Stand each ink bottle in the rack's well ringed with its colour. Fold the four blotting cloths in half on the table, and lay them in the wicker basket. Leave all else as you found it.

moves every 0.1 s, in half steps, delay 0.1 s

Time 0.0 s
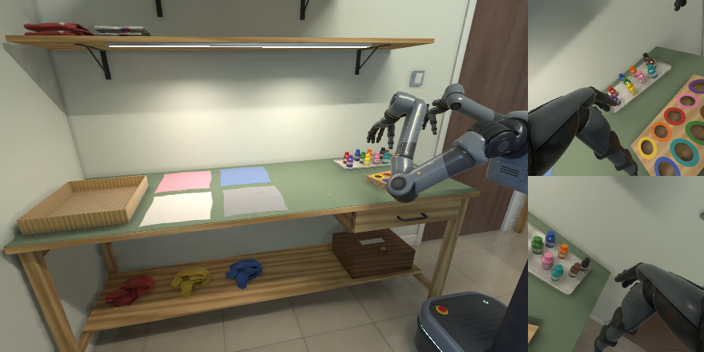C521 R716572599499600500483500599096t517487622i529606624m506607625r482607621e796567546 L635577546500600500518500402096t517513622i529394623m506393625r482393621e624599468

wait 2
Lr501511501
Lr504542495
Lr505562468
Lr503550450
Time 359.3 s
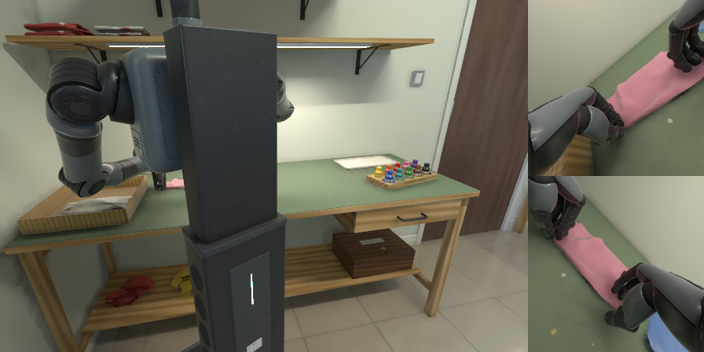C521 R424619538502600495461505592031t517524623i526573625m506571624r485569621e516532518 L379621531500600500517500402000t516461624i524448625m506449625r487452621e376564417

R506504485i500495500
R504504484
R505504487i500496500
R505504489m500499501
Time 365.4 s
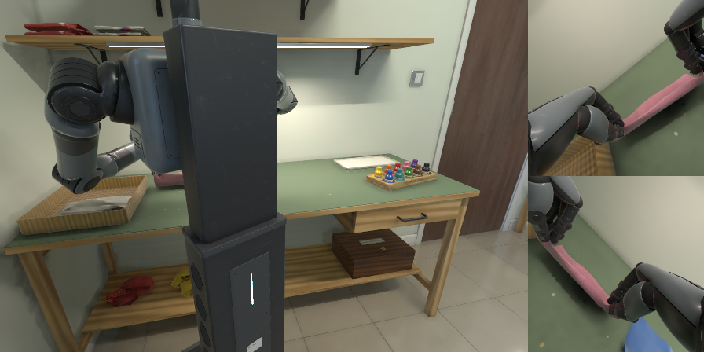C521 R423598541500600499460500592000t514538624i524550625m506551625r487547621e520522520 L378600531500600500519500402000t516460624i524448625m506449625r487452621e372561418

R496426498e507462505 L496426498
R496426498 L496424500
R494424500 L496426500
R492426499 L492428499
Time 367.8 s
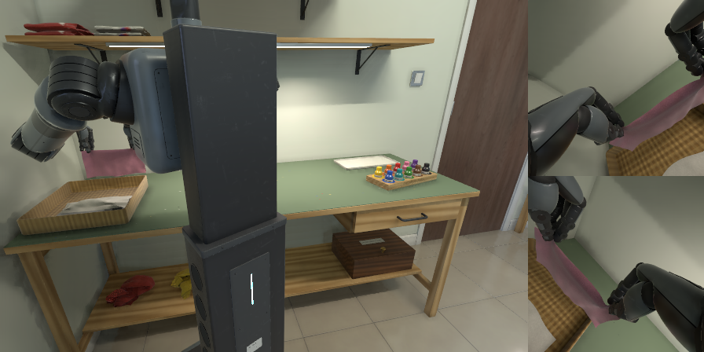C521 R351572531501600500459501591000t514538624i524550625m506551625r487547621e453517509 L307574521501600499520499402000t516460624i524448625m506449625r487452621e352538420

R451528497 L451526497
R462530497 L463530500
R477532499 L478534500
R487532499 L487532501
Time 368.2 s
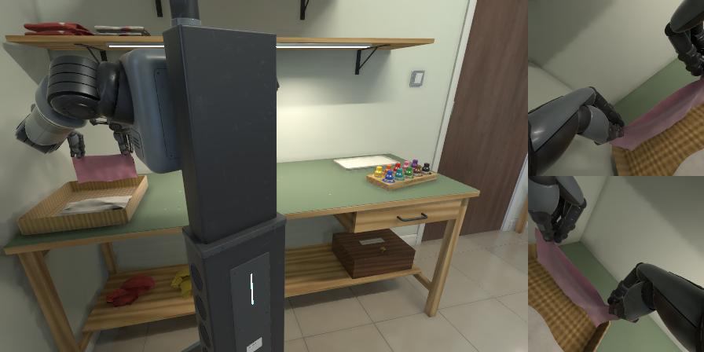C521 R342578530501600500459501591000t514538624i524550625m506551625r487547621e444520499 L298580520501600499520499402000t516460624i524448625m506449625r487452621e353534424

R496530500 L496528500
R500524500 L500520500
R502516501 L500514500
R502508501 L500510500
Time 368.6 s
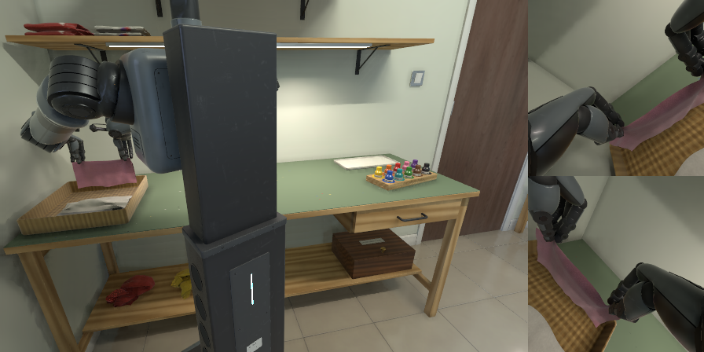C521 R342583530500600500459500591000t514538624i524550625m506551625r487547621e443523497 L298585520500600499519499402000t516460624i524448625m506449625r487452621e354534426

hold
R500500500
R500500500
hold
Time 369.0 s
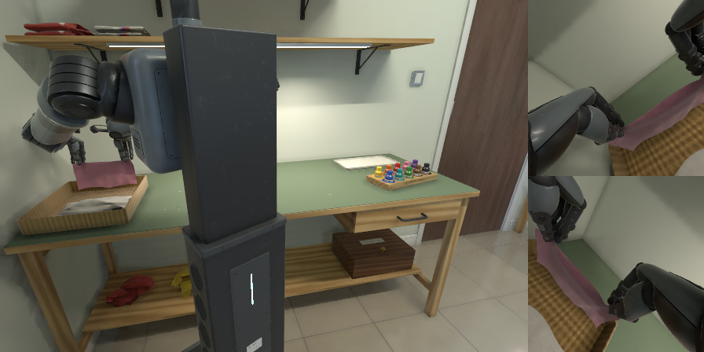C521 R342584530500600500459500591000t514538624i524550625m506551625r487547621e443523497 L298586520500600499519499402000t516460624i524448625m506449625r487452621e354535426

hold
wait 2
R500502500502500501500 L500502500503500499500
R500506500 L500506500504500500500
R500514500506500502500 L499512502506500502500
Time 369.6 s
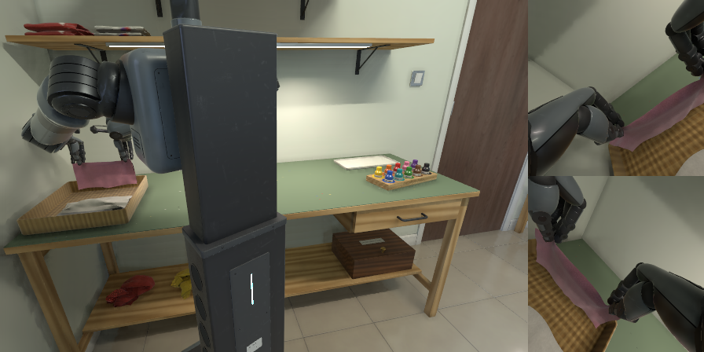C521 R342585530500600501459499591000t514538624i524550625m506551625r487547621e443523497 L298586520500600501520501402000t516460624i524448625m506449625r487452621e354535425

R500520500507500503500e500504500 L499518502507500503500
R502526494510500502500 L502526494510500502500
R504530486512502503500 L504532486514500502500
R505532472514500504500 L503532473514500502500
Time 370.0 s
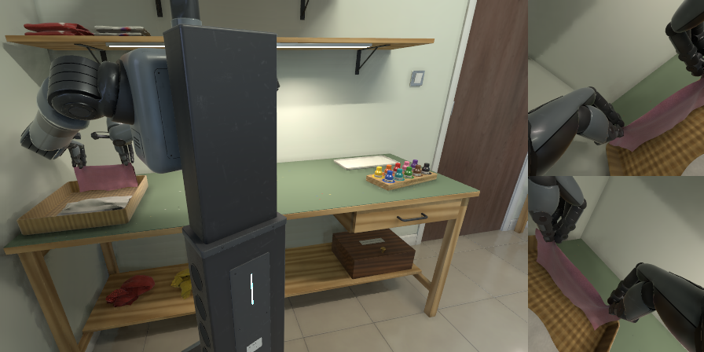C521 R342590529498600508460492591000t514538624i524550625m506551625r487547621e443526496 L298592520498600508519509402000t516460624i524448625m506449625r487452621e354541421

R507530462514500502500 L505528463514500504500e495544435
R508524456514500502500 L508524456512500503500i498519491e496542427
R507520453512500503500 L509520452513500501500
R509516452510500502500 L509516452511500500500
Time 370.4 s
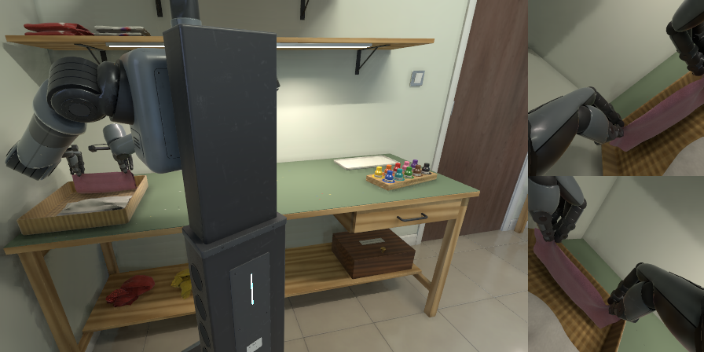C521 R344596520496598519460481590000t514538624i524550625m506551625r487547621e444529496 L300598510496598519519519404000t516460624i524448625m506449625r487452621e354550406

R509516452508500501500 L509516454510500502500
R509518454508500501500 L509516454508500501500
R508520456508500501500 L509520454508500501500
R508522456508500501500 L505524457508500501500
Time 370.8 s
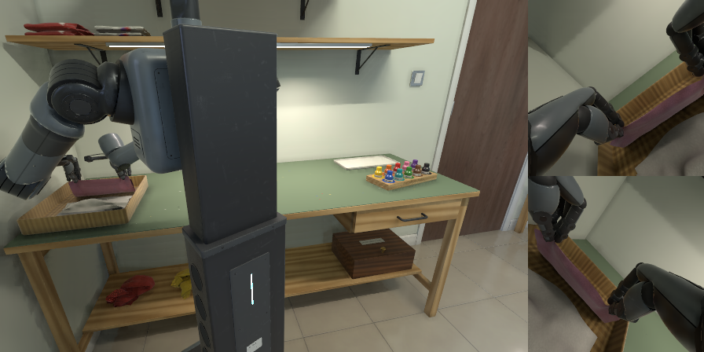C521 R345599511495597524460476588000t514538624i524550625m506551625r487547621e444533494 L301601501495597525519525405000t516460624i524448625m506449625r487452621e356556393

R507526457508500501500e493512482 L506528459508500501500
R506532461508500501500 L507530462508500501500
R506532466507500503500 L507532464506500500500
R507530468506500502500 L504532469506500502500
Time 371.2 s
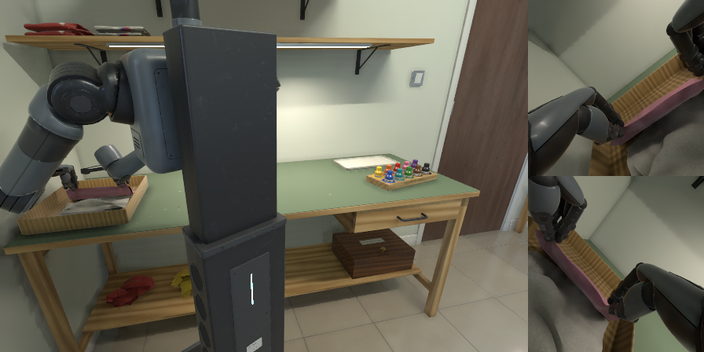C521 R347606503493595530461470587000t514538624i524550625m506551625r487547621e443536489 L303607493494595530519531407000t516460624i524448625m506449625r487452621e359560384

R505528472504500500500 L505528474506500502500
R504524480504500500500 L504524480504500500500
R503518484 L503520484
R502512490502500501500 L502514490502500501500
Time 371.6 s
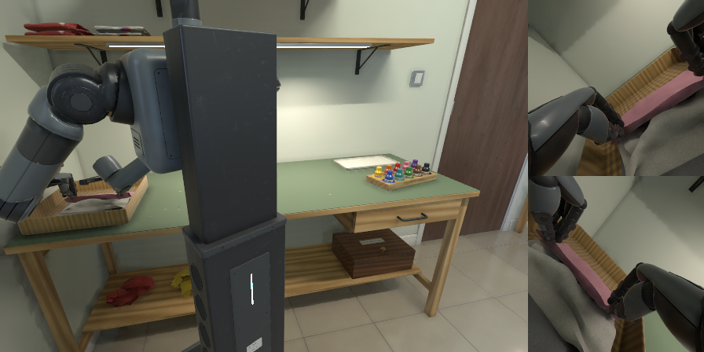C521 R348611498493594533461467586000t514538624i524550625m506551625r487547621e442540485 L304612488493594533518534408000t516460624i524448625m506449625r487452621e361562379

R502508494 L502508494
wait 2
R500500500 L500500500
hold
Rm500490494r500501500
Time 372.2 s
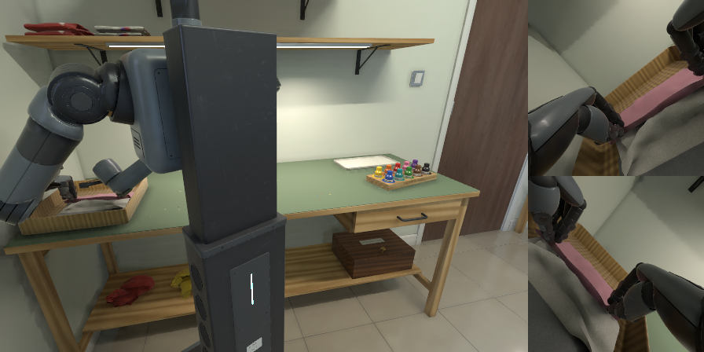C521 R348612497493594534461466586000t514538624i524550625m506551625r487547621e442540484 L304613488493594534518534408000t516460624i524448625m506449625r487452621e362562379

Rt505523490i499489495m500497496r499506501 Lt503479490i499510495m500503497r500495501
R500498500t503502497i501506500m500510499r499514501 L500498500t502500497i501494499m500490499r499489501
Rt503487500i502517501m500518501r498517501 Lt501515500i502483500m500485500r498480500
Rt503483500i502519500m500515500r498518500 Lt501518500i502482500m500485500r498483500
Ri501515499m500510500r499510499 Lt500516501m500488500r499489499
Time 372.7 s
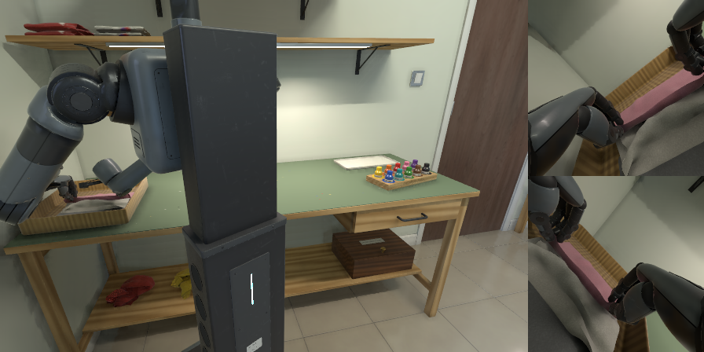C521 R348612497493594533461466586013t517533623i525561625m506564625r486563622e442540484 L304613488493594534518534408013t517467623i525438625m506438624r486437621e362562379

Rt500494500i501506499 Lt500506500i500495500m500494500
Ri500501500m500501500
Li500501500
R502496501 L502496501
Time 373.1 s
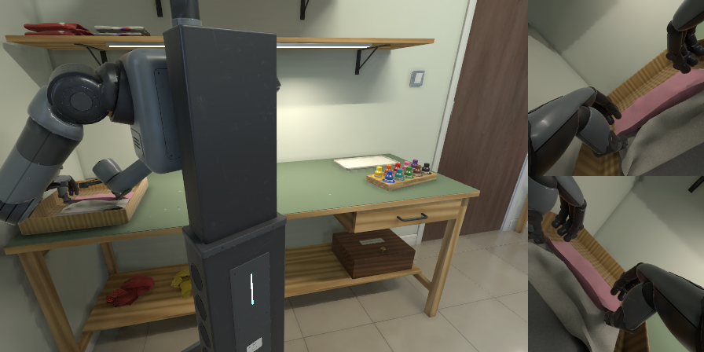C521 R348612497493594534461466586031t517523623i526570625m506570625r485570621e442540484 L304613488493594534518534408031t517477623i526429625m506430624r485430621e362562379

R502492501 L502494501
R500490500 L500490500
R500490500 L500488500
R500488500498498499500 L500486500498502499500
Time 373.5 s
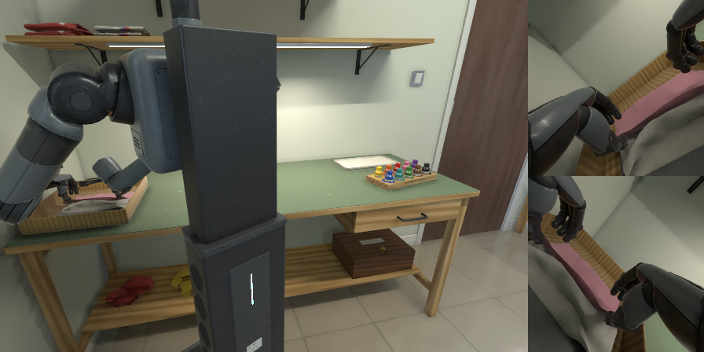C521 R348610497493594534461466586030t517523623i526570625m506570625r485570621e442540485 L304611488493594534518534408030t517477623i526430625m506430624r485430621e362562378

R500486500496498498500 L500486500496502498500
R501476503492498499500 L501476503492500499500
R504466506486500496500e508474534 L504466506486500496500
R506456511482500497500 L508456512482500497500
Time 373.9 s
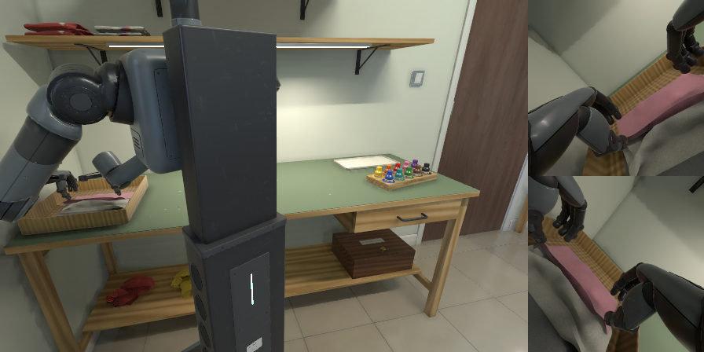C521 R348605498494596528459472587030t517523623i526570625m506570625r485570621e443536490 L304607488495596528518529406030t517477623i526430625m506430624r485430621e359560379

R508452517478500495500 L510452517477500497500
R508456521478500495500 L512456518477500497500
R509464519480500496500 L510462517480500496500
R508476512486500496500 L506476511486500496500
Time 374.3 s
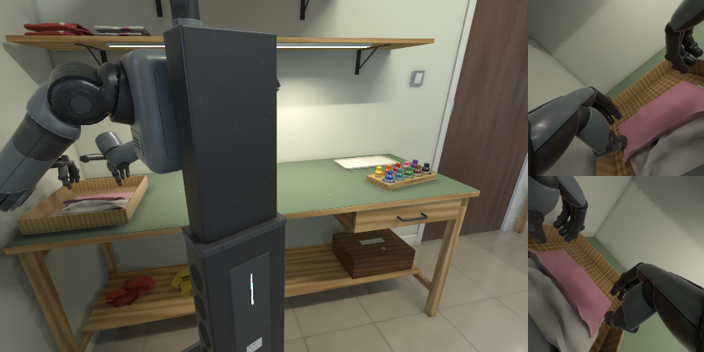C521 R350596501497599513458487590030t517523623i526570625m506570625r485570621e448531499 L306597491497599513519513403030t517477623i526430625m506430624r485430621e355556384

R504486506490500498500 L503484508492500499500
R501494503 L503494503496500498500
L502498501498500499500
hold
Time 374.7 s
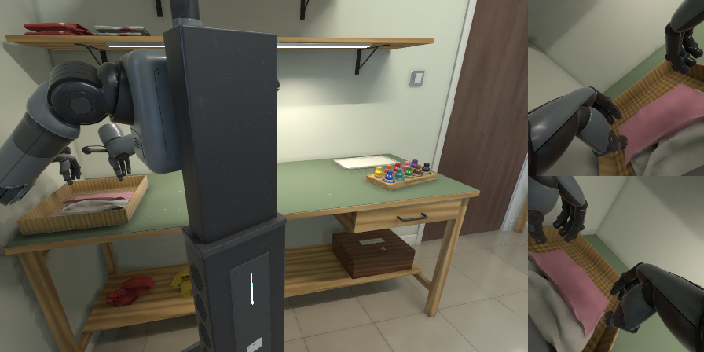C521 R351594502498600508458492590030t517523623i526570625m506570625r485570621e449531500 L307595492498600508519509402030t517477623i526430625m506430624r485430621e354554387

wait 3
R506500500501500498500t500502500i500498500m500499500r500498500 L504500502i500501500r500502500
R512500503t500511498i499493498m500497499 L508500501500502500500t500492499i500505499m500502500
R521500507500502500500t500502500i500498500m500499500r500499500 L517500505498502499500t500499500i500502500
R531498509t501510498i500494499m500496499e521496522 L525498508t500494499i500504499
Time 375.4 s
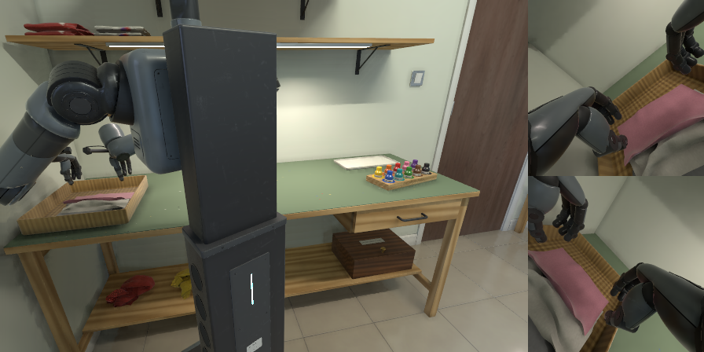C521 R352594502498600509458492590021t517529622i525566624m506568624r486568621e451531502 L308595493498600508518509402025t517473623i525433624m506431624r485431621e354554387

R542498513498502499500t500496501i500503501m500500501e531492530 L537498511t501485496i499509498m500505499
R550500515 L547500513498502499500t500499500i500501500m500501500
R560500517496502498500 L558502518t500507502i500495502m500499501
R568500520i500501500 L567500522497502501500i501493502m500498501
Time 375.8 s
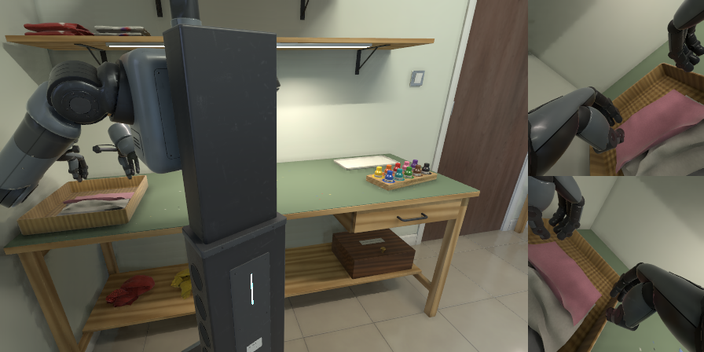C521 R362594505498600508459492591024t517527623i525568625m506568625r486568621e459530509 L316595495499600507518507402015t517467622i525437624m506434624r485432621e356557387

R579500525496502498500 L579500525496502500500
R588500528e581494541 L589500527496502498500
R596500530496502498500e588488539 L598498531496502498500
R602500530494502498500e594486533 L602500532
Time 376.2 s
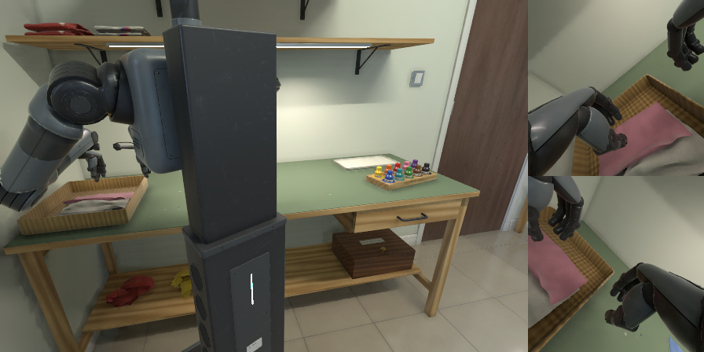C521 R379593511499600506460494592026t517526623i525568625m506568625r486568621e476529518 L334595501499600505516505401026t517475624i525432625m506432625r485432621e360561390

R604500531e601484528 L603500533496502498500
R605500534496502498500e603480519 L606500532496502498500
R605502534496502498500e606476512 L605500534496502500500
R604502531496502498500e607474504 L603502533496502500500
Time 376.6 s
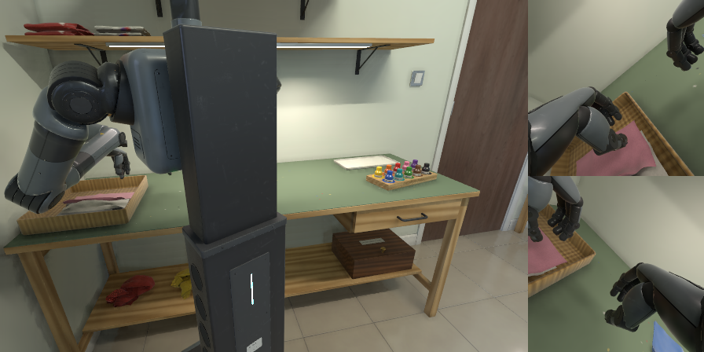C521 R402593518499600503462497592026t517526623i525568625m506568625r486568621e499525523 L356595508500600502515502401026t517475624i525432625m506432625r485432621e366565397

R604504531496502498500e604470496 L603504533
R605504534496502498500e601462488 L605506534498504499500
R604506531498502499500 L603508533
R604510531498504499500 L603510533
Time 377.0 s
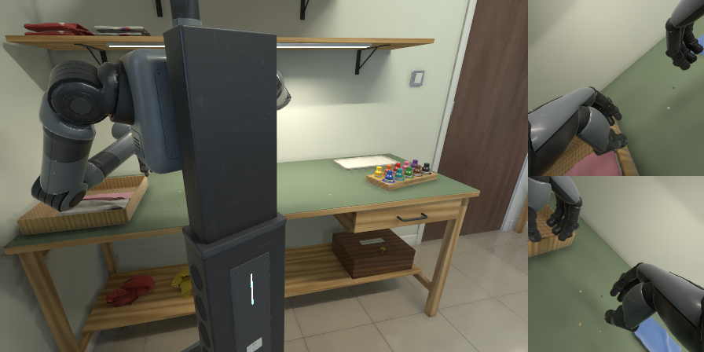C521 R424594525500600501463499593026t517526623i525568625m506568625r486568621e521518520 L379596516500600500513500401026t517475624i525432625m506432625r485432621e373567406

R604514531 L603512533500502500500
R604514531499504497500 L603514533500504500500
R604514531 L603514535501504498500e518488549
R604514531500504500500 L603514535501504498500e496470557
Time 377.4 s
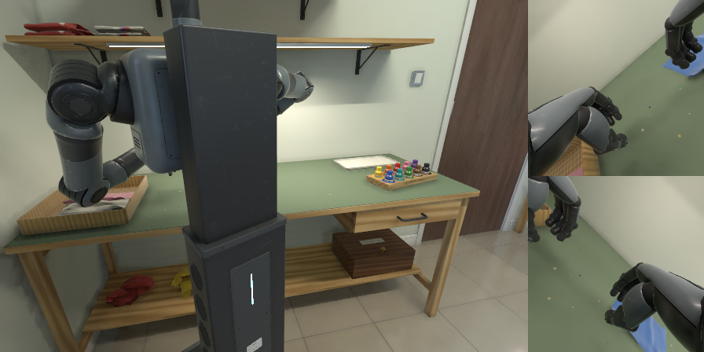C521 R447597532500600500465500594026t517526623i525568625m506568625r486568621e539509512 L401599524500600500511500401026t517475624i525432625m506432625r485432621e381568416

R604514531 L603516533e498462562
R604514531500504500500 L602514532500502500500e523474560
R604514531 L602514532500504500500e549486553
R605514529 L603514533e564490549
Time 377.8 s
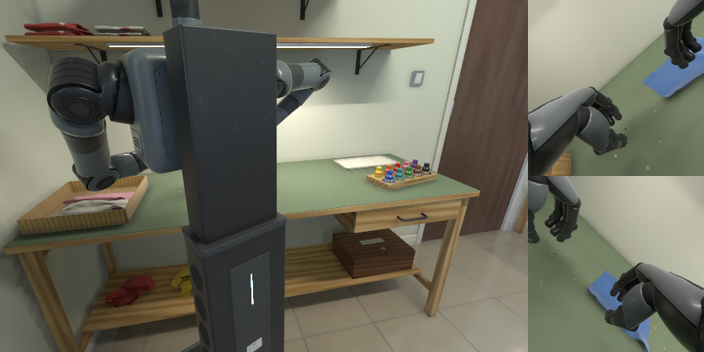C521 R469600539500600501467500594026t517526623i525568625m506568625r486568621e551498502 L423602531499600500509500400026t517475624i525432625m506432625r485432621e385562428

R597516528500502500500 L597516532501502498500e556480548
R589522527 L588520528501502498500e538464553
R574530520498502499500 L571530521e527460548
R558540516 L558540516e527464540
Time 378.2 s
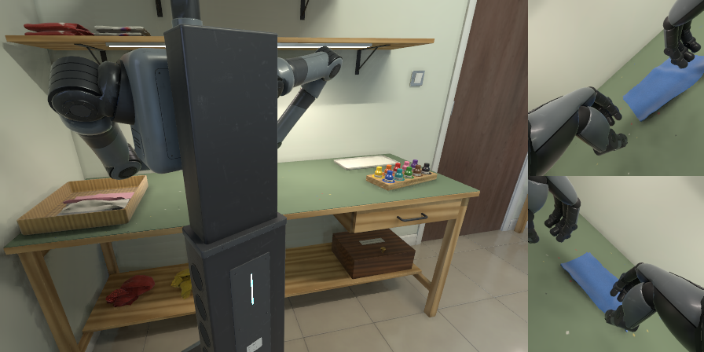C521 R489604545500600501468499595026t517526623i525568625m506568625r486568621e554492496 L444606538500600500507500400026t517475624i525432625m506432625r485432621e395555439

R544544510 L541546511498500499500e524472530
R532542507 L530544506e522482520
R520536504 L520538504e519484517
R514530502 L513530501e512484512
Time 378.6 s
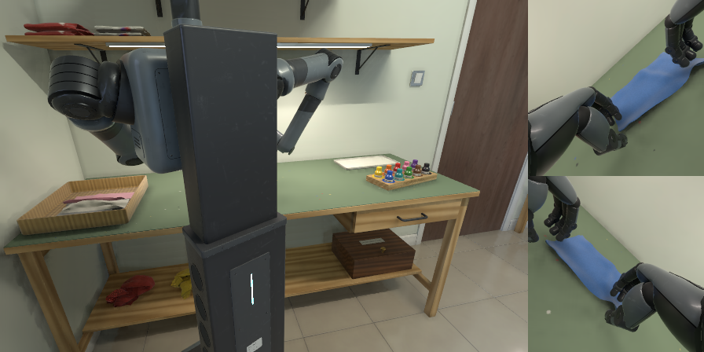C521 R499614548501600500469500595026t517526623i525568625m506568625r486568621e554496498 L453616541500600499507499400026t517475624i525432625m506432625r485432621e401550445

R507520499 L506520500e507488509
R504512500 L504512500e502492505
hold
hold
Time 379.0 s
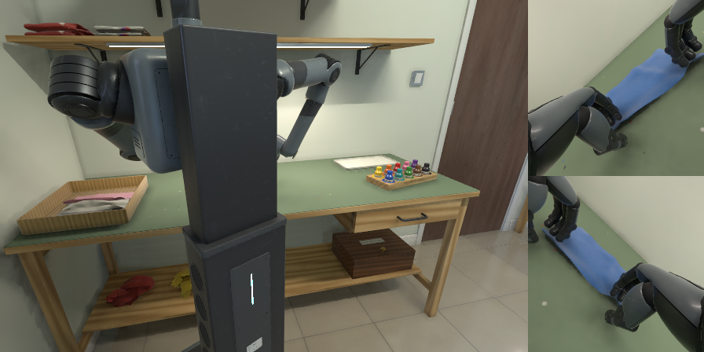C521 R500617548501600500469500595026t517526623i525568625m506568625r486568621e554498499 L454619541500600499507499400026t517475624i525432625m506432625r485432621e402548446

hold
R498500499 L500502500
R500504500 L500506500
R500506500 L500506500
R500508500 L500506500
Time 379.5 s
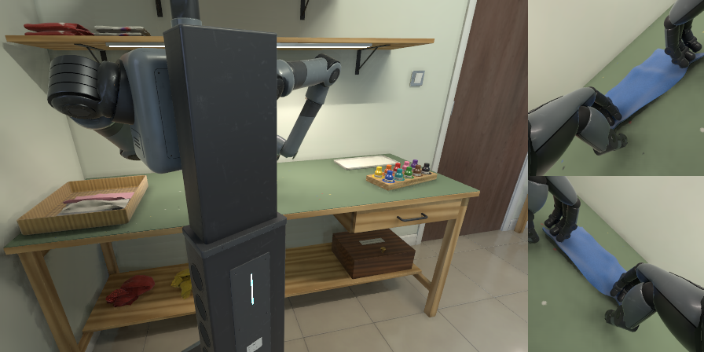C521 R500618548501600500469500595026t517526623i525568625m506568625r486568621e554499499 L454620541500600499507499400026t517475624i525432625m506432625r485432621e402549446

R500506500 L501506498
R500504500 L501506498
R500504500
R500504500 L500504500i500500499
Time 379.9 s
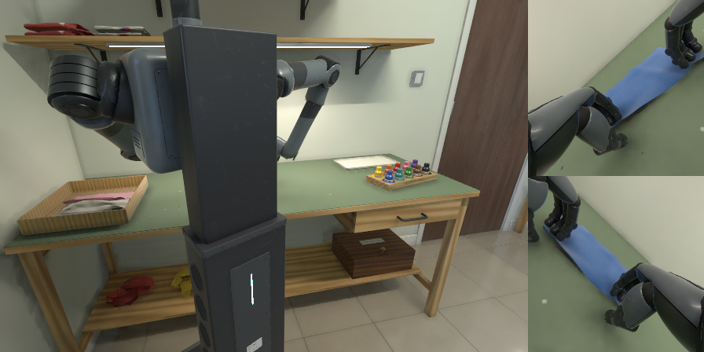C521 R500619548501600500469500595026t517526623i525568625m506568625r486568621e554500499 L454621541500600500507500400026t517475624i525432625m506432624r485432621e403549446

R499504502 L500502500
R498504504 L499502502
R498504506m500501500 L500502504m500499500
R497504507 L499502508
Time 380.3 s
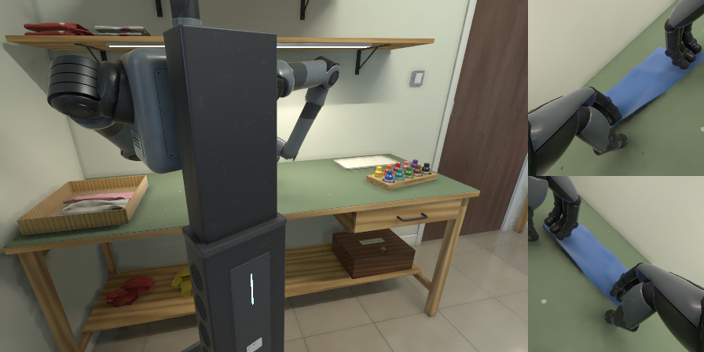C521 R500620548501600500469500595025t517526623i525567624m506567624r486568621e553500500 L454621541500600499507499400026t517475624i525432624m506433624r485432621e403549446

R498504510 L500502511
R497502512i500503501 L500502511i500500501m500498501
R497502512i500504501m500503501 L501502509
R498502510i500504501 L499502508
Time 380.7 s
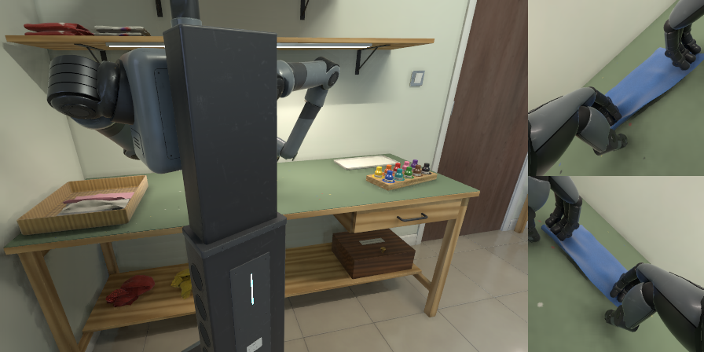C521 R499620550500600500469500595024t517526623i525566624m506567624r486568621e553501500 L454621543500600499507499400026t517475624i525433624m506433624r485432621e405548447

Ri500505501m500503501 L499502508
R498504504 L498504506m500498501
Li500498500
Ri500504501
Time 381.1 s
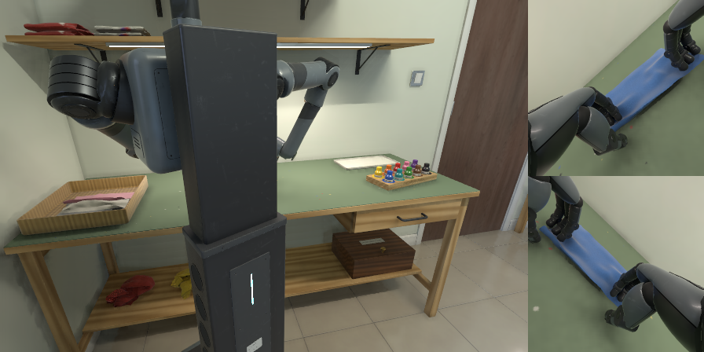C521 R499620550500600500469500595025t517525623i525567624m506568624r486568621e553501500 L454621544500600499507499400026t517475624i525433625m506432624r485432621e406548447

Ri500504501
R501500503 Li500498500
R501496503i500505501
R500494506 Lm500497502
R496494509i500499500m500499500
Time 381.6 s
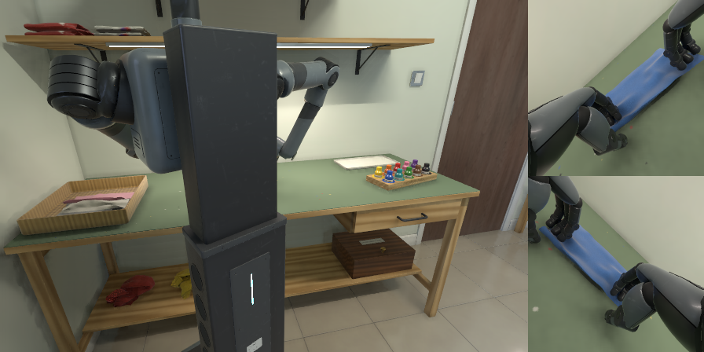C521 R499619551501600500469500595028t517525623i526571625m506570625r486568621e553500500 L454621544500600499507499400026t517475624i525432624m506433624r485432621e406548447

R496498509i500497499
R497502507i500497499
R498504506 Li500501500m500496501
R498502504i500499500
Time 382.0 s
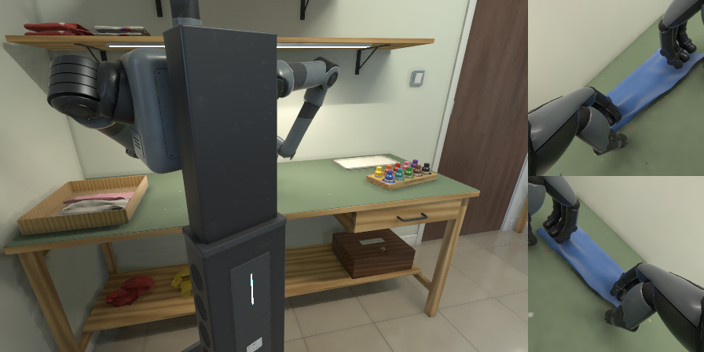C521 R498619552501600500469500595027t517525623i525569625m506569625r486568621e553501501 L454621544500600500507500400026t517475624i526431624m506433625r485432621e406548447

Lm500495502
Lm500495502
hold
R499502502
R499506502 Lm500495502
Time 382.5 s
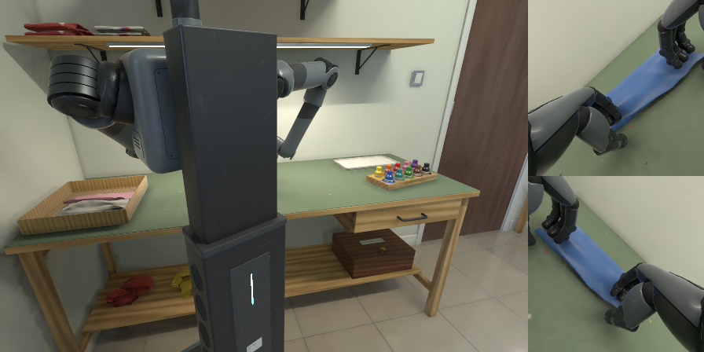C521 R498619553501600500469500595026t517525623i525568625m506569625r486568621e553501501 L454621544500600499507500400026t517475624i525432624m506433624r485432621e406548447

R500508500
R500508500 Lm500494502
hold
Ri500501500
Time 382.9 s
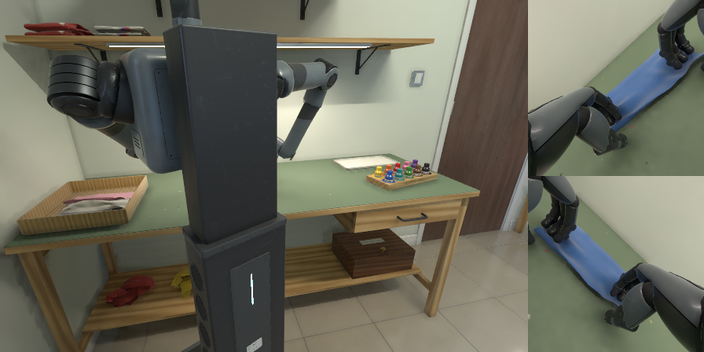C521 R498620553501600501469499595026t517525623i525567624m506568625r486568621e552502501 L454621544500600500507500400027t517475624i525432624m506432625r485432621e406548447

hold
R499504502
R500504504
R499506508
R498504510i500502501m500501500
R498504510
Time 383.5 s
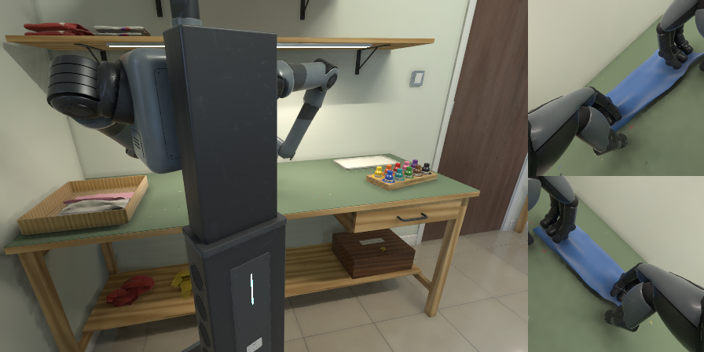C521 R498620554500600500469500595024t517525623i525566624m506567624r486568621e552502501 L454621544500600500507500400027t517475624i525432624m506432625r485432621e406548447

R499504513
R499504513i500504501
R500504511i500505501
R501504509
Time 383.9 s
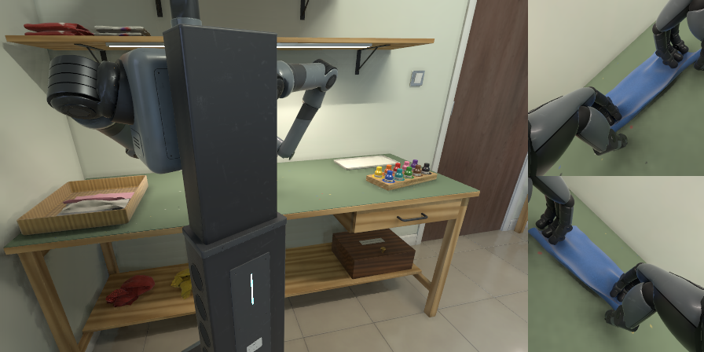C521 R497620556500600500468500595025t517525623i525566624m506568624r486568621e552503502 L454621544500600500507500400027t517475624i525432624m506432625r485432621e406548447

R499504508m500501501
Ri500505500
R501504503
Ri500504501
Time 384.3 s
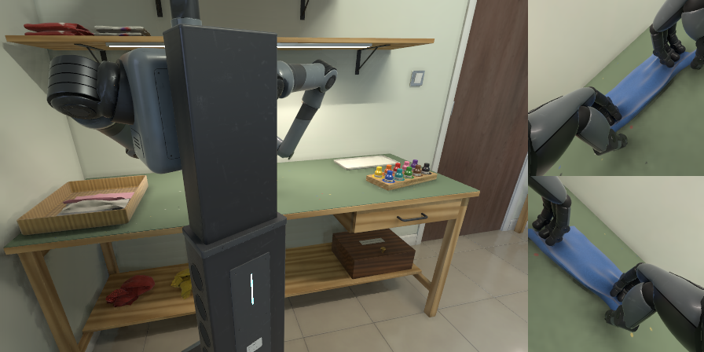C521 R497620557500600500469500595026t517525623i526569624m506568625r486568621e552503502 L454621544500600500507500400027t517475624i525432624m506432625r485432621e406548447

Rm500501500
Rt500502500i500500501m500497500r500498500 Lt500496500i500502500m500500501r500502500
R501504503t500504500i499494500m500495500r500495500 L498504504t500494500i500504500m500504500r500504500
R500504504t500504500i499493500m500495500 L498502506i500504500m500505500r500504500
R500506504t500504500i499493499m500495500r500495500 L498502506t500495500i500504500m500505500r500504500
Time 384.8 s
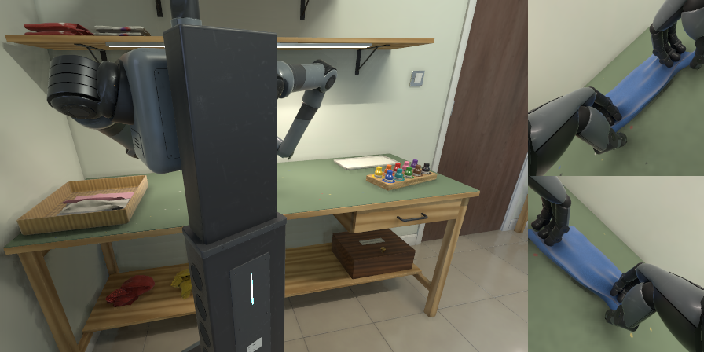C521 R497619557500600500469500595021t517528623i525567625m506564625r486565621e551503502 L454621544500600500507500400020t517471624i525435625m506434624r486434621e406547448

R501504503t500503500i499493499m500495500r500495500 L498502506t500495500i500504500m500505500r500504500
R502504501t500503500i499493499m500495500r500495500 L500502504t500495500i500504500m500505500r500504500
R499504502t500504500m500495500r500495500 L500502504t500495500i500504500m500504500r500504500
R498504504i500496500m500495500r500495500 L500502506t500495500i500505500m500504500r500504500
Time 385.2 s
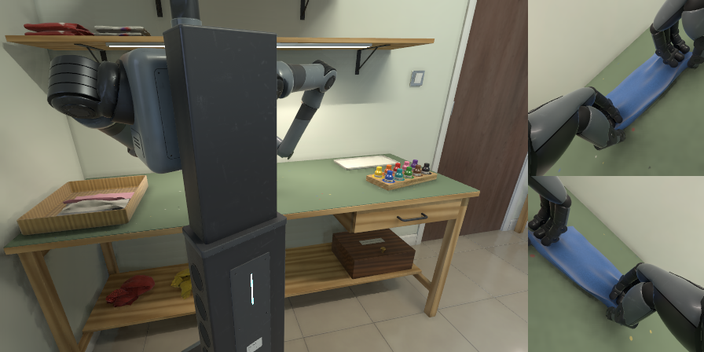C521 R497620558500600500469500595010t517532623i525559624m506558625r486559621e551503502 L453621545500600499507499400008t517465624i525439625m506441624r486439621e408547448

R498504504t500504500i500496500m500495500r500495500 L500502506t500495500i500505500m500504500r500504500
R498504504t500505500i500496500m500495500r500495500 L500502506t500494499i500505500m500504500r500504500
R500504504t500506500i500495500m500495500r500495500 L500502506t500493499i500505500m500504500r500504500
R500504504t500507499i500495500m500495500r500495500 Lt500495499i499506500m500505500r500504500
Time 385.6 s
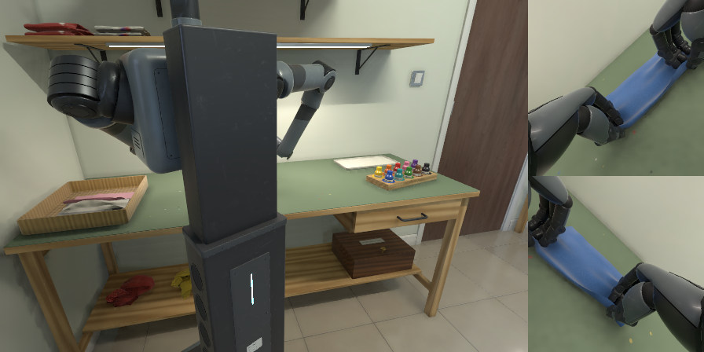C521 R496620559501600500469500595004t517533624i524555625m506552625r487553621e551504503 L453621547500600499507499400001t517462624i524444625m506445625r487444621e410546448

Rt500502499i499494499m500495500r500495500 L500502504t500498499i499506499m500505500r500504500
R500504504t500509498m500498499 L500504504i499507499m500506500r500504500
R499502502t502522493i499490496m500496497 L499502502t501490497m500502499r500505500
Rt503533487i499485493m500493496 Lt502477493i499511496m500504497
